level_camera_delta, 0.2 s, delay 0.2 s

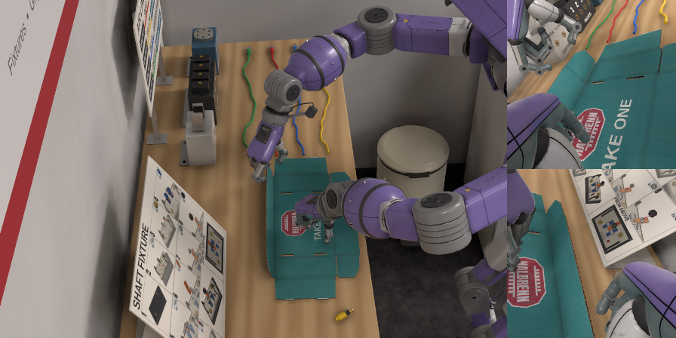R -40 1422 1499, 10 99 12, -65 16 -75, 31, tips 15 15 108, 16 79 109, 6 44 74, -10 40 66. L 59 1473 1347, 0 100 -1, 68 0 -74, 40, tips 15 -13 125, 14 -93 126, 6 -43 75, -10 -41 66. Base. Camera 1498, -4 68 73, 100 6 0

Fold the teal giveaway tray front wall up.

R501501500500500500501t500500500i500499500m500499500r500500500 L501499500500500500510t500510499i501501500m500500500r500500500
